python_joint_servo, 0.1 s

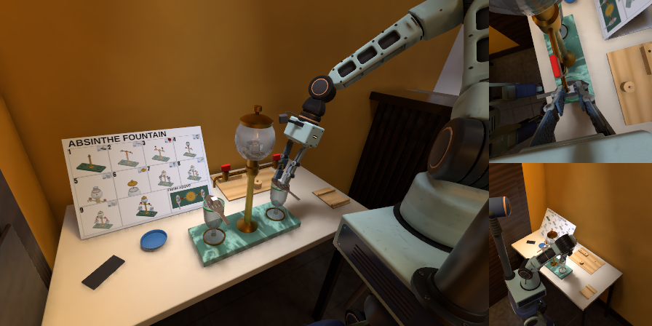R joints 46 41 65 127 -29 36 -67, 377 146 182, -8 34 -94, 97 23 0, 26. Torso joints 392. Base. Camera -164 459 535, 84 -28 -46, -29 -96 6
arm.servo_j([0.799, 0.722, 1.132, 2.224, -0.498, 0.629, -1.166])
arm.gripper.move(0.026)
torso.move(0.392)
base.move(0.000, 0.000, 0.000)

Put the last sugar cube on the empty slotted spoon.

arm.servo_j([0.838, 0.710, 1.167, 2.218, -0.479, 0.661, -1.186])
arm.gripper.move(0.030)
